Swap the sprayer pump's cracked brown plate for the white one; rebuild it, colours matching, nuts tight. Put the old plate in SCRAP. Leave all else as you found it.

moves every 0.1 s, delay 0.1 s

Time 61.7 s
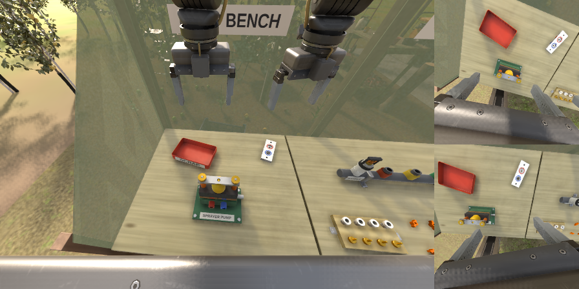C550 R551559333500600500598500522110e598481289 L493557333500600500600500500110e448469280 E500550

hold
hold
hold
hold
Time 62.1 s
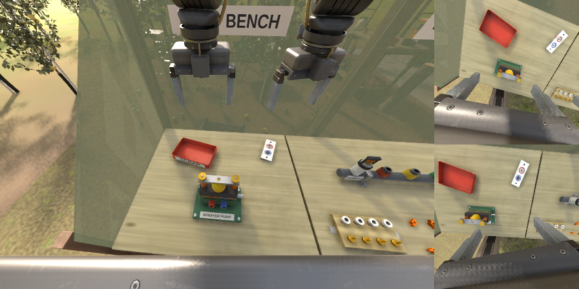C550 R551559333500600500598500522110e598481289 L493557333500600500600500500110e448469280 E500550

hold
hold
L499506496500502500460
L498515493500504500460
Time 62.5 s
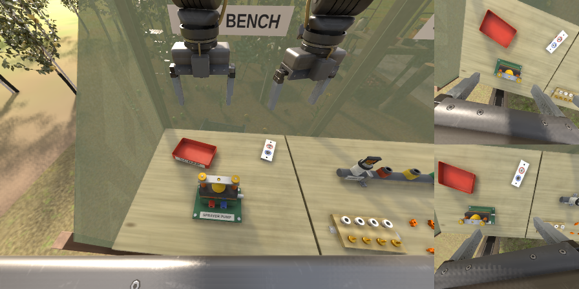C550 R551559334500600500598500522110e598481290 L493557332500600500600500499109e448469281 E500550

L497526489500505500460e492505510
L497533486500506500460e490507515
L496539482500506500466e491509517
L495543480500505500500e491513522
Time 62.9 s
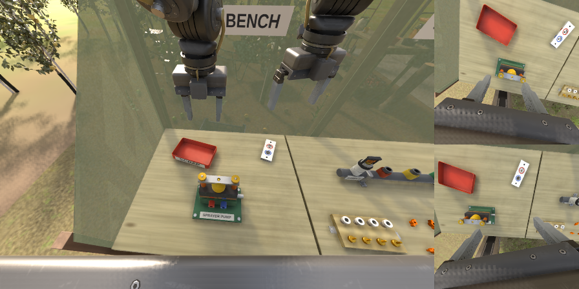C550 R551559334500600500598500522110e598481289 L492568328500600500600500492059e446471284 E500550

L495545479500505500500e494515524
L495546479500505500500e500515522
L496545479500505500500e506516519
L496546479500506500500e509518520
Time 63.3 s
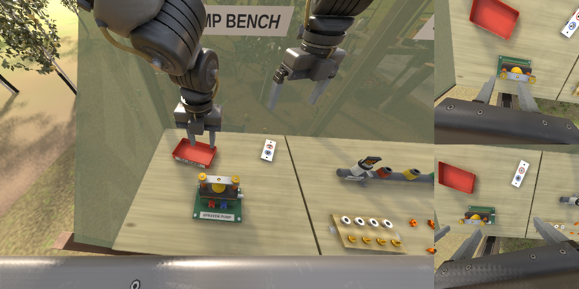C550 R551559333500600500598500522110e598481289 L490589318500600500599500484046e445478295 E500550

L496542481500506500500e511518519
L496536483500505500500
L497527487500505500500e505517518
L498520491500505500500e499517518
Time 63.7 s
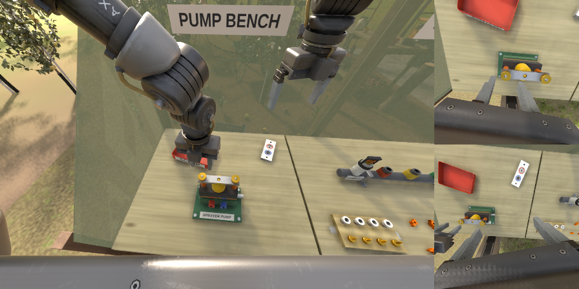C550 R551559334500600500598500522110e598481289 L489604311500600500597500476046e449486303 E500550

L499511495e496512512
Le498505505
hold
hold
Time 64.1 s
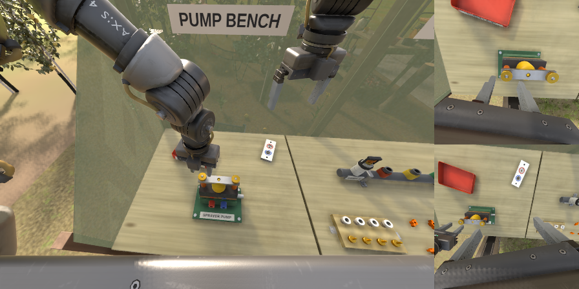C550 R551559334500600500598500522110e598481289 L488607310500600500596500474046e448489306 E500550

hold
hold
hold
L499507501
L499514501
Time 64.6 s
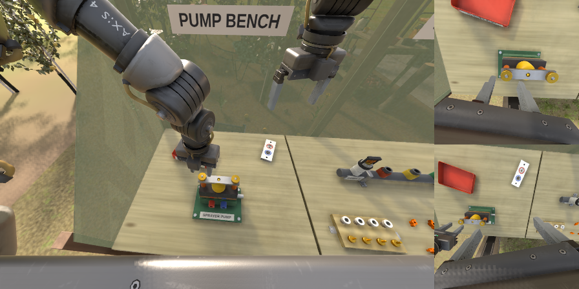C550 R551559333500600500598500522110e598481289 L488607310500600500596500474046e448490306 E500550

L500520501
L501522501
L500518501e500520515
L500512500e496517513
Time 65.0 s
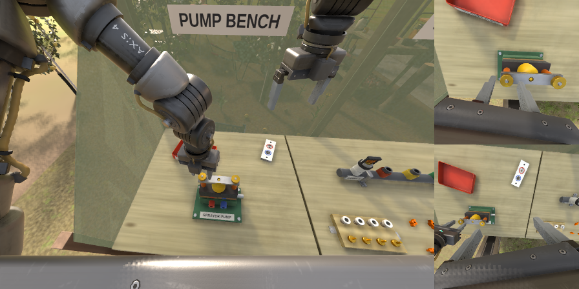C550 R551559334500600500598500522110e598481289 L488616310500600500596500474046e450497312 E500550

L499506499
hold
L500500500
L501500500500500500460
